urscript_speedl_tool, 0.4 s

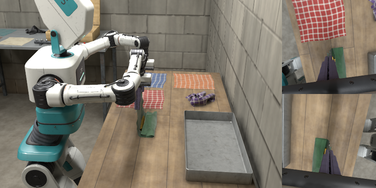R -18 723 1464, 0 100 0, -99 0 11, 2. L 4 723 1677, 0 100 0, 99 0 -11, 2. Base. Camera 876, 0 41 91, 100 0 0

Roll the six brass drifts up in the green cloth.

speedl(in_tool([0.000, -0.008, -0.005, 0.00, 0.00, 0.00]), a=5) # right
rq_move(249) # right
speedl(in_tool([-0.002, 0.010, -0.005, 0.00, 0.00, 0.00]), a=5) # left
rq_move(249) # left
set_base([0.000, 0.000, 0.000])
